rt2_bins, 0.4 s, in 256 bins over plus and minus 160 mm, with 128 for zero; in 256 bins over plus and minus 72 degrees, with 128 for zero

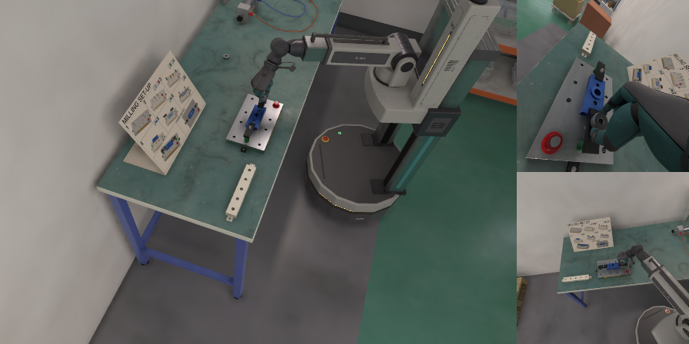R 650 159 94, 0 -1 -100, 61 79 -1, 10, tips 16 24 122, 15 65 123, 7 33 70, -8 29 65, -16 31 57. Base. Camera 788 1432 1415, -7 -55 -83, -100 2 7

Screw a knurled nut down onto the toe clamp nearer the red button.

0 129 126 128 128 128 50 255 127 128 129 128 128 128 128 128 128 128 128 128 128 128 128 128 128 128
